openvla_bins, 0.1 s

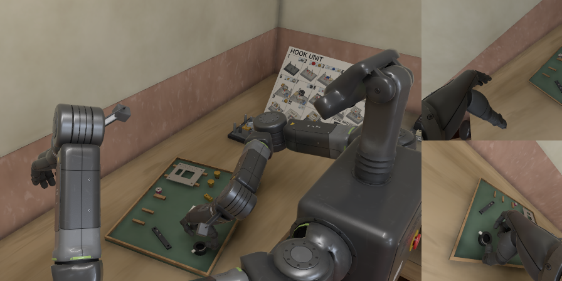R -28 269 1056, 1 83 55, -78 -34 53, 26, tips 16 19 106, 16 75 107, 6 44 74, -10 40 66, -22 39 60. L -279 99 802, 1 83 55, 78 34 -53, 96, tips 15 12 123, 21 -106 124, 4 -106 125, -13 -107 122, -28 -104 102. Base. Camera 845, -1 -84 -55

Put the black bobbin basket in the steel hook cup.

128 132 130 128 128 128 69 128 128 128 128 128 128 128 128 128 128 128 128 128 128 128 128 128 128 128 128 128 255 128 128 128 128 128 128 128 128 128 128 128 128 128 128 128 128 128 128
